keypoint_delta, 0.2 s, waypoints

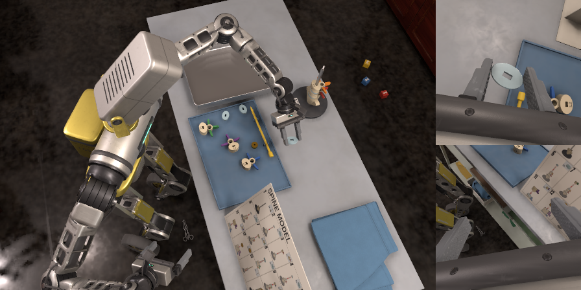R -130 1215 217, 41 60 69, 91 -32 -26, 110. L 292 1319 641, 26 76 -60, -92 0 -40, 43. Base. Camera 1477, 1 91 42, 100 -1 0

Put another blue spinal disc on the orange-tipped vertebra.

R500500500 L495481517548501513517501528 B500500500
